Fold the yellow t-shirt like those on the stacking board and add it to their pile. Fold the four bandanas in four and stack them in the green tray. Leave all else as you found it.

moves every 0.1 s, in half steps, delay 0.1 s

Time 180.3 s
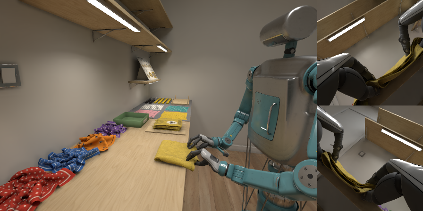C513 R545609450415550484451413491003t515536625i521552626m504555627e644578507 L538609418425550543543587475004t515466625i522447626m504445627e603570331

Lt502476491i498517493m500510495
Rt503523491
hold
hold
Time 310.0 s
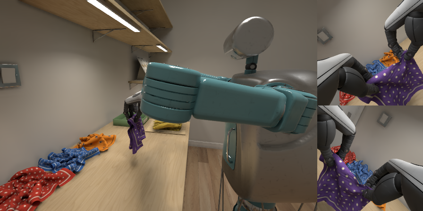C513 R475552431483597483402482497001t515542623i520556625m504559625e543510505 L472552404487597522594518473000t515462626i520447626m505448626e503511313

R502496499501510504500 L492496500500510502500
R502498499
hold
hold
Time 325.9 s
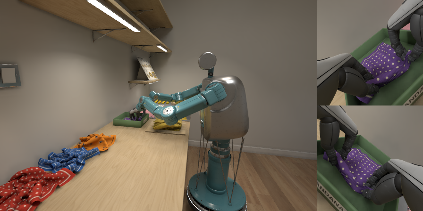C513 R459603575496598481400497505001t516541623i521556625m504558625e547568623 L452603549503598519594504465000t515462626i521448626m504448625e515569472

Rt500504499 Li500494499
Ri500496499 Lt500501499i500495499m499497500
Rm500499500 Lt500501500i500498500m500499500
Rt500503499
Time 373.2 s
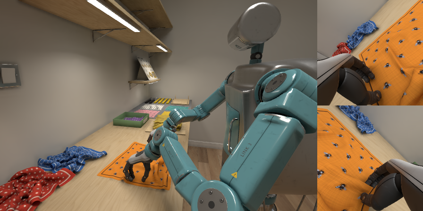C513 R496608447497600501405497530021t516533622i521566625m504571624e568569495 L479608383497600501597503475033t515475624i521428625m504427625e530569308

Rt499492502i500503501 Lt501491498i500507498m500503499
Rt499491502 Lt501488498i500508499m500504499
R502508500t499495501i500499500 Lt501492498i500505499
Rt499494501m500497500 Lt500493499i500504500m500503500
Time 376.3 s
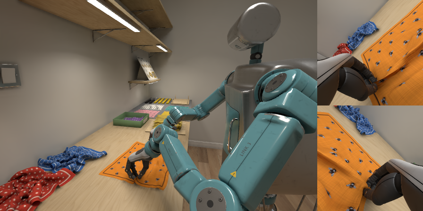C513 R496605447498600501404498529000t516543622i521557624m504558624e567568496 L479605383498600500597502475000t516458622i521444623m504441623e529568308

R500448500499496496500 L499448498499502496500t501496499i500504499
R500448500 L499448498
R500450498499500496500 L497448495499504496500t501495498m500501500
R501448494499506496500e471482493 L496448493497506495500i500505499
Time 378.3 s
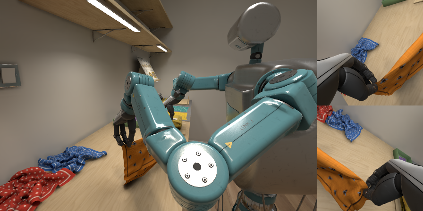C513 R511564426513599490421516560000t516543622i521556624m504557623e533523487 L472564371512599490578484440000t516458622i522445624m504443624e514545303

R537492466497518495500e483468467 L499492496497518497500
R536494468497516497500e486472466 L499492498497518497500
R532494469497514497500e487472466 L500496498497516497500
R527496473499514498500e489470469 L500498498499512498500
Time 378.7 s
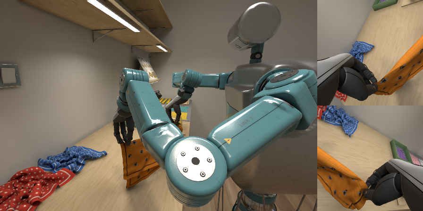C513 R519562419513598486430519569000t516543622i521556624m504557623e529515480 L472562369513598486569480430000t516458622i522445624m504443624e513543304

R521498482499510498500e493474476 L500500500499508498500
R515500487499506498500e497480487 L498500500499506498500
Re499488494
Rt501506498
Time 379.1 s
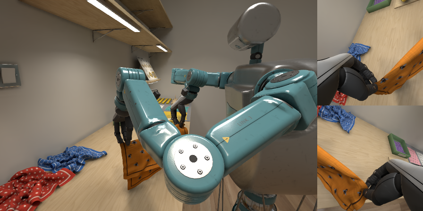C513 R524562414514598484436521574000t516543622i521556624m504557623e527510475 L472562369514598483564478426000t516458622i522445624m504443624e512543304

hold
hold
Rm500499500
hold
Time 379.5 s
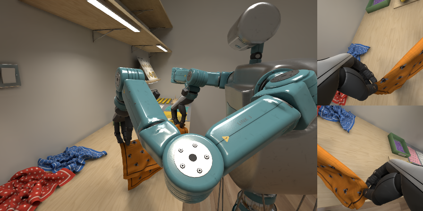C513 R524562414514598484436521574000t516543622i521556624m504557623e527509474 L472562369514598483563478426000t516458622i522445624m504443624e512542305

hold
hold
hold
hold
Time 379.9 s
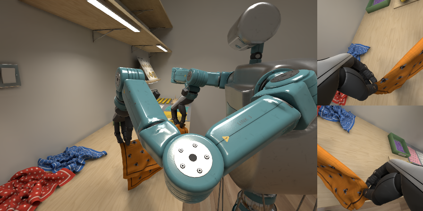C513 R524562414514598484436522574000t516543622i521556624m504557624e527510474 L472562369514598483563478426000t516458622i522445624m504443624e512542305

hold
hold
hold
hold
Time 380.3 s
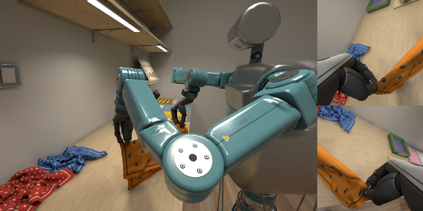C513 R524562414514598484436522574000t516543622i521556624m504557624e527510474 L472562369514598483563478426000t516458622i522445624m504443624e512542305

R498500501500498500500 L502502499
R495500503500496500500e503484505 L507504496502496500500
R492502506500494500500e505476512 L510510492501492502500
R492502508500490500500e507478514 L514514491501490502500
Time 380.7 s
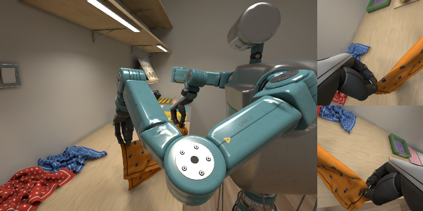C513 R523562414514598484435522573000t516543622i521556624m504557624e528509475 L472563369514598484565479427000t516458622i522445624m504443624e513543304

R489502512500488500500e508482516 L517516488501488502500
R487504513500486500500e509482521 L520518486502486500500
R485504511500484502500e509484521 L522520485502484500500
R485506511500484502500e509488514 L522520485501484502500
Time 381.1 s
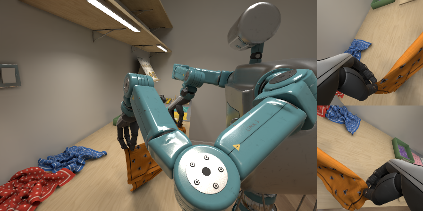C513 R521563417516598485429522567000t516543622i521556624m504557624e529504478 L476566366514598487571480433000t516458622i522445624m504443624e517545300

R487506509500484500500e508492518 L522518485501484502500
R489506510500484500500 L522518485502484500500
R490506508500484500500 L522518485500484500500
R490506506502484500500 L524516485500484502500
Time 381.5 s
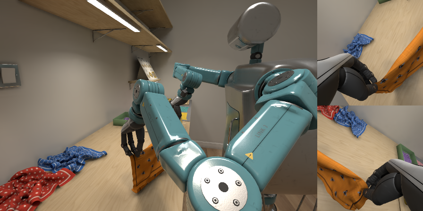C513 R518564419517598487421521558000t516543622i521556624m504557624e531503482 L481570363514598490579482441000t516458622i522445624m504443624e521548295

R493506504500486500500 L526514486500484502500
R495506505500486500500 L526514486500486500500
R495508503500488502500 L528512488500488498500
R495508503500488500500 L528512488500488500500
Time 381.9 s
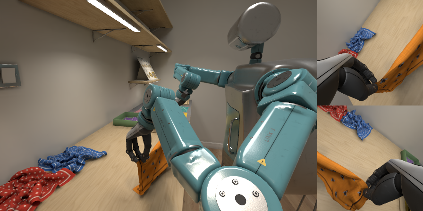C513 R517565420518598490415521549000t516543622i521556624m504557624e532503485 L486573360515599491585483450000t516458622i522445624m504443624e525549290

R495508503500488500500 L528512488500486500500
R495508503500486500500 L527512490500486500500
R493512503500484500500 L522516493500486500500
R490516506500486500500 L514520495500486500500
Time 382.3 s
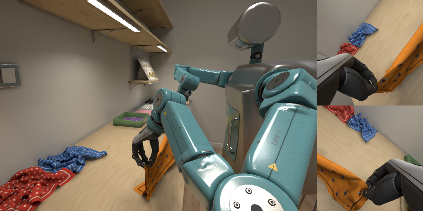C513 R516567420519598491411521541000t516543622i521556624m504557624e533505486 L492576358515599493590483459000t516458622i522445624m504443624e529550287

R486516507500492500500 L498524500
R482516506 L486524505501498502500
R483516504 L480524508501500504500
R483516502 L478524507
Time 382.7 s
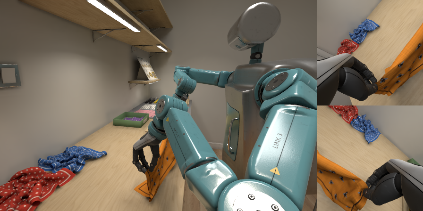C513 R513571422520598492409521536000t516543622i521556624m504557624e533507488 L491580358514599494592485463000t516458622i522445624m504443624e531552287

R485516501 L482524506501500502500
R490516500 L486526505503500505500
R495518497 L493530504503500507500
R497518497 L495532503503500507500
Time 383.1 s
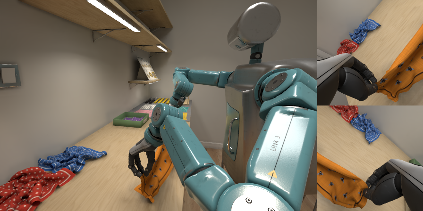C513 R510574422520598493409521536000t516543622i521556624m504557624e533509488 L487586360512599495592487463000t516458622i522445624m504443624e532554288

R497518497e497522495 L498532501503500507500
R497518497e498520500 L500532502503500507500
R497518495 L502532500503500507500
R497516495 L504532501504500507500
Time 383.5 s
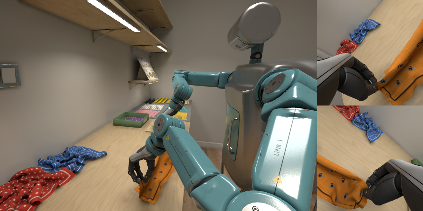C513 R509578421520598492409521536000t516543622i521556624m504557624e532513487 L487593360507600497593492463000t516458622i522445624m504443624e535557287

R499514494 L504532499504500507500
R503514495 L506532499503500507500
R504514493 L509532498503500507500
R504512491 L511530496503500507500
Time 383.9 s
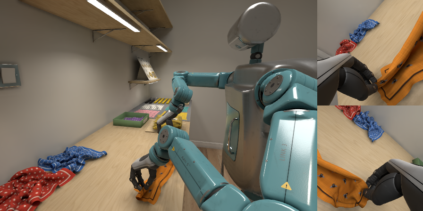C513 R510581420520598492409521536000t516543622i521556624m504557624e532515486 L488599360502600499593498463000t516458622i522445624m504443624e539559285

R504510491 L511526496503500507500
R506508493 L509522498
R505506495 L506516499501500504500
R503504497 L504510499
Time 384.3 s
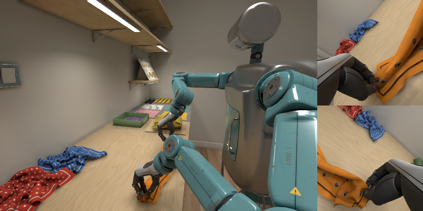C513 R510583418519598492409521536000t516543622i521556624m504557624e531516484 L490605360498600501593502463000t516458622i522445624m504443624e544560284

L504506499
hold
hold
hold
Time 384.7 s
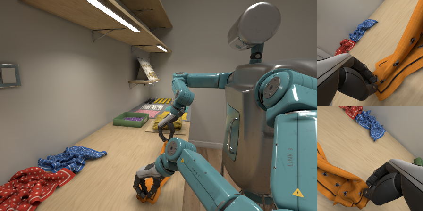C513 R511584418519598492409521536000t516543622i521556624m504557624e531517484 L490606360497600501593503463000t516458622i522445624m504443624e545560283

hold
R500498500 L498494500
R501494502 L498486500499502498500
R503488505500502500500 L498476500499502496500
R505484505 L498470501499502496500
R505482505500504500500 L496460501497504495500
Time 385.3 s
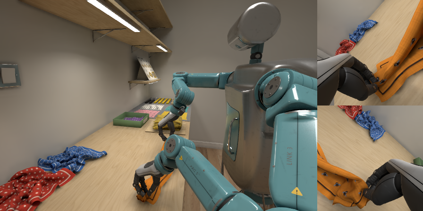C513 R511582418519598492409521537000t516543622i521556624m504557624e531516485 L490603360499600500593501462000t516458622i522445624m504443624e544559283

R504480507500506500500 L496454501496506493500
R504478507500506500500 L493452503496506491500e468478505
R504478507500504500500 L493454503496504491500
R505478505500504500500 L491454502496504491500
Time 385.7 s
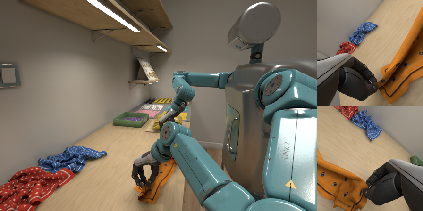C513 R512578420519598492411521540000t516543622i521556624m504557624e532514486 L489594360503600498591496459000t516458622i522445624m504443624e539556284

R505478505500506500500 L491452504497506493500
R505478503500506500500 L488452505497506493500
R504478501500506500500 L488452505496506491500
R504480501500508500500 L488454507496508491500
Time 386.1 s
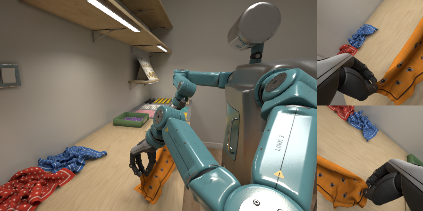C513 R513574421518598491412521543000t516543622i521556624m504557624e532511487 L488584360509600496589490456000t516458622i522445624m504443624e532553286

R504482499500512500500 L488454507497512495500
R507482496500516500500e495482486 L486456509497516497500
R508482494500518500500 L482456508497518497500
R512482493500520498500 L479458511499520496500
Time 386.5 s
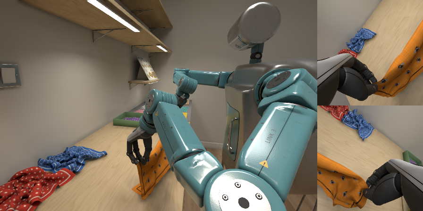C513 R514570420518598489416521550000t516543622i521556624m504557624e532509485 L485575362513599492585485449000t516458622i522445624m504443624e526549290

R514484491500520498500e493480478 L476460513499520498500
R517484488500518500500e493472476 L476460515499520498500
R519486488500518500500e495470476 L474462516497518497500
R520486486500518500500e495472476 L472464516499518498500
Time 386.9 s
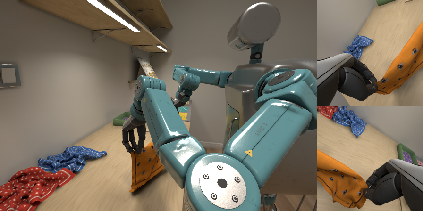C513 R517566418516598487424521561000t516543622i521556624m504557624e530505481 L480566364513598489576482438000t516458622i522445624m504443624e519546295

R520488486500518500500e496474474 L474466516499518498500
R518490486500516500500e496478472 L476470515499516498500
R515492487500514500500e497480477 L478476513498512500500
R513492491500510500500e498486483 L483482510498508500500
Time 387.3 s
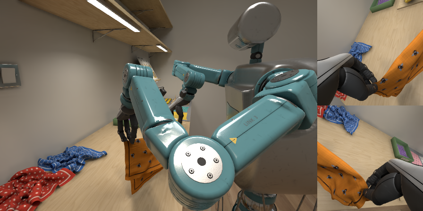C513 R521564415514598485432521571000t516543622i521556624m504557624e529499476 L475559367514598486567480429000t516458622i522445624m504443624e514541301

R510494494500506498500e498494489 L488488507500506500500
Re499500496 L493494503500504500500
hold
hold
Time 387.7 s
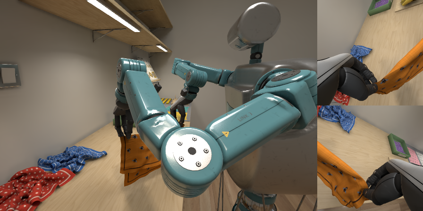C513 R523562414514598484436521574000t516543622i521556624m504557624e529497473 L472556369513598484564479426000t516458622i522445624m504443624e511539304

hold
hold
hold
hold
